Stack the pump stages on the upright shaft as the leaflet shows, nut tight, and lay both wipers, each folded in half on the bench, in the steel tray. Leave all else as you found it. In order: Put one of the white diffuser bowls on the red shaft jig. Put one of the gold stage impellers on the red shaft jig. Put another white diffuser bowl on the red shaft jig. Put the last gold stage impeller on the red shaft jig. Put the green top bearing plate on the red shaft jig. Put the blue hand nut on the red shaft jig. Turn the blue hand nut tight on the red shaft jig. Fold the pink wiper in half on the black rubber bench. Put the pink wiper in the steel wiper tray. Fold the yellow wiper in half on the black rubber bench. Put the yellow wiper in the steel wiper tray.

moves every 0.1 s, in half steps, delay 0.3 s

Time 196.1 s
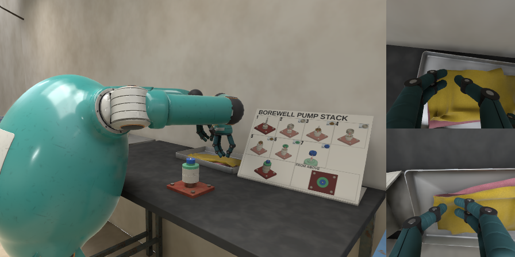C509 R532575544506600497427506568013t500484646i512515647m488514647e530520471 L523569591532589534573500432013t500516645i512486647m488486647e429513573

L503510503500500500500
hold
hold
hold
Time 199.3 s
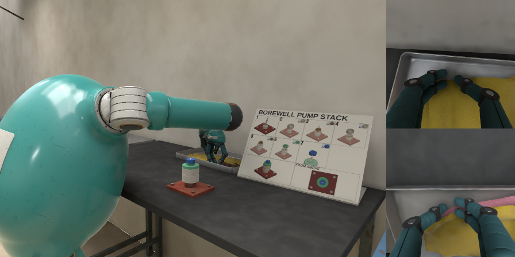C509 R527585544504600497427505568013t500484646i512515647m488514646e529525472 L525583593532588535573500432012t500516645i512486647m488486646e433522569

Rm500502501 L481504513m500497502
L481504513m500496502
R500502500 L481504513
L482504511m500495502
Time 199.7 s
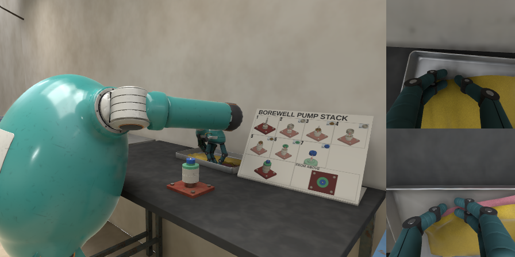C509 R527585544504600497427505568013t500484646i512515647m488514646e529525472 L522583595532588535573500432012t500516645i512486647m488487646e429522573

L482504511m500494502
L487504508
Lm500493502
hold
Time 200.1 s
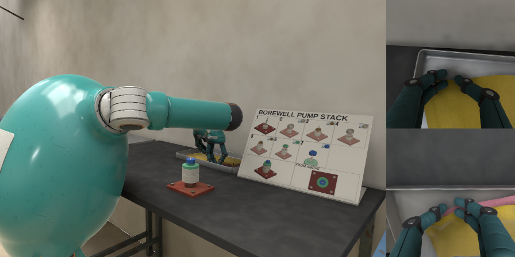C509 R527585544504600497427505568013t500484646i512515647m488514646e529525472 L518583597532588535573500432012t500516645i512486647m488488646e425521576

hold
R500486500t500492500i500508500m500511501 L499480502t500508500i500491500m500484502
R500470500t500487500i500513500m500519501 L499452502t500513500i500486500m500476501
R500448500m500515500 L496420499497500501500t500512500i500488500m500485500
R500434500m500506499 L486408491495500503500m500497499
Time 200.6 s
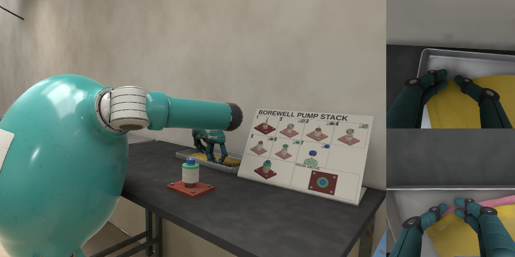C509 R527585544504600497427505568013t500484646i512515647m488515647e529525472 L517582598532588535573500432013t500516645i512485647m488485646e425521576

R497426497m500499499 L462416475489500509500m500504499
R492428493 L440438459484500516500
R482432484501500503500 L426452450481500519500
R473436472e512466477 L423458447479498520500
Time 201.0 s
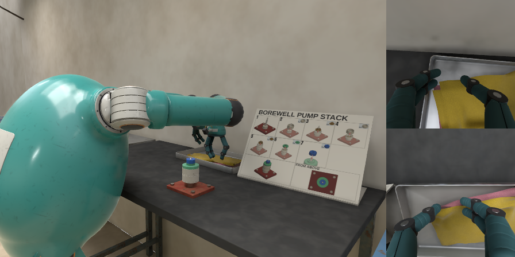C509 R527571544504600497427505568039t500472646i512527647m488529647e530519472 L514564595530590531573500432041t500529645i512473647m488470647e422511579

R468440464501500503500e514468471 L419460444478498522500
R464446463503500503500e512472468 L421460445478500522500
R464450463e511462468 L421460447476500522500
R467454466501500503500e507458471 L424462450479498520500
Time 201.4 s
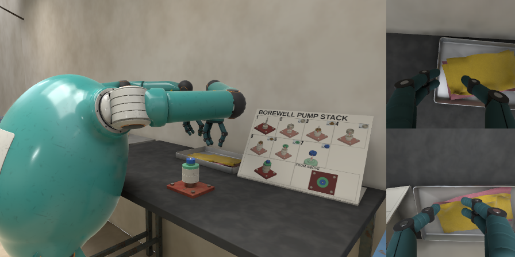C509 R522557539503600498427503568039t500472646i512528647m488528647e532512468 L497554584517597518573500432040t500529645i512472647m488472647e414504584

R473466472501500504500 L436470458482500517500
R481474481 L454476468485500514500
R491488489 L476490482
L494498494
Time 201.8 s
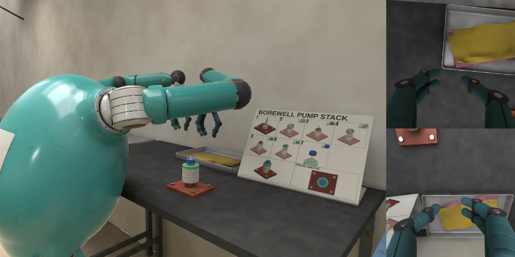C509 R515547531501600500427501568039t500472646i512528647m488528647e534504461 L481546573504600504573500431040t500529645i512472647m488472647e407500586

hold
hold
L500500500
hold
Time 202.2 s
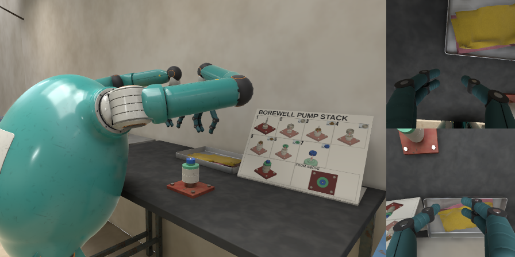C509 R513545530500600500427500568039t500472646i512528647m488528647e534504460 L478544571500600500573500432040t500529645i512472647m488472647e406500587

L500502500
hold
hold
hold
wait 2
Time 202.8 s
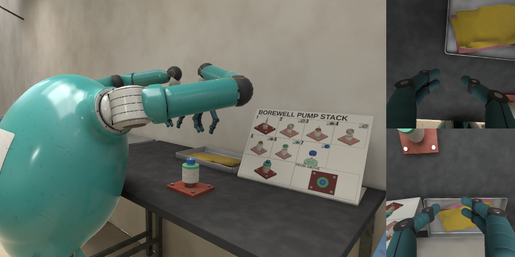C509 R513545530500600500427500568039t500472646i512528647m488528647e534504461 L478544571500600500573500432040t500529645i512472647m488472647e406500587

hold
hold
hold
hold
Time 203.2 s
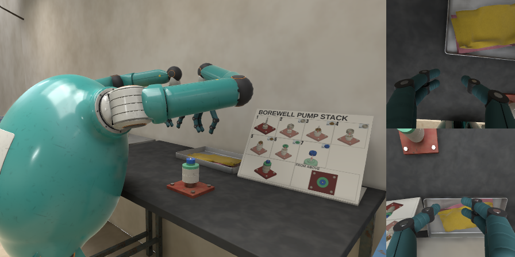C509 R513545530500600500427500568039t500472646i512528647m488528647e534504461 L478544571500600500573500432040t500529645i512472647m488472647e406500587

hold
hold
hold
hold
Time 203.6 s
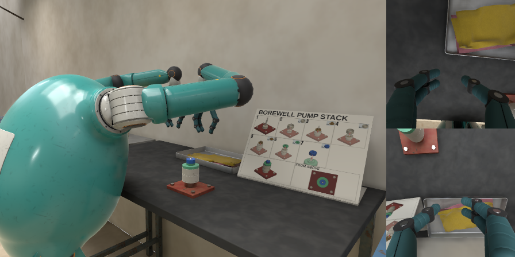C509 R513545530500600500427500568039t500472646i512528647m488528647e534504461 L478544571500600500573500432040t500529645i512472647m488472647e406500587

done
